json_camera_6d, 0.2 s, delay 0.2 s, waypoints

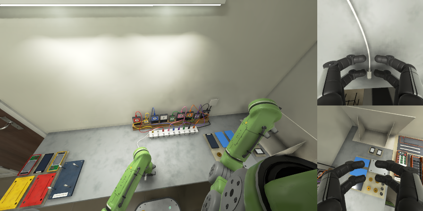R 532 115 567, 59 38 71, 40 63 -66, 20, tips 18 -18 130, 18 18 130, -18 18 130, -18 -18 130. L -82 437 693, 0 72 69, 100 -1 1, 17, tips 19 16 130, 18 -16 130, -18 -17 130, -18 16 130. Base. Camera 801, 0 -72 -69
{"right": {"position": [0.532, 0.115, 0.567], "rotation": [0.699, -0.679, -0.223, 0.401, 0.631, -0.664], "gripper": 0.020, "thumb": [0.018, -0.018, 0.130], "index": [0.018, 0.018, 0.130], "middle": [-0.018, 0.018, 0.130], "ring": [-0.018, -0.018, 0.130]}, "left": {"position": [-0.082, 0.437, 0.693], "rotation": [-0.013, -0.689, 0.725, 1.000, -0.007, 0.012], "gripper": 0.017, "thumb": [0.019, 0.016, 0.130], "index": [0.018, -0.016, 0.130], "middle": [-0.018, -0.017, 0.130], "ring": [-0.018, 0.016, 0.130]}, "base": [0.000, 0.000, 0.000]}

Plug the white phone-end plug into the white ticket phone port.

{"right": {"position": [0.532, 0.115, 0.567], "rotation": [0.693, -0.685, -0.226, 0.404, 0.628, -0.665], "gripper": 0.021, "thumb": [0.018, -0.018, 0.130], "index": [0.018, 0.019, 0.131], "middle": [-0.018, 0.018, 0.130], "ring": [-0.018, -0.018, 0.130]}, "left": {"position": [-0.083, 0.446, 0.700], "rotation": [-0.011, -0.690, 0.723, 1.000, -0.006, 0.010], "gripper": 0.017, "thumb": [0.019, 0.017, 0.130], "index": [0.018, -0.017, 0.130], "middle": [-0.018, -0.017, 0.131], "ring": [-0.018, 0.017, 0.130]}, "base": [0.000, 0.000, 0.000]}
